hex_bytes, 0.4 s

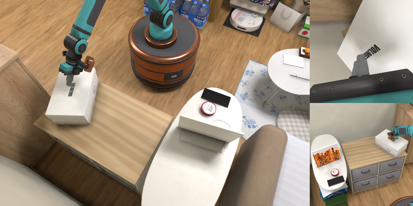R -455 877 637, -35 83 -44, 49 56 67, 0. Camera 1580, 0 86 51, 100 0 0

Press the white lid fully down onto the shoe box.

7C58598FB76F7F2803FFA
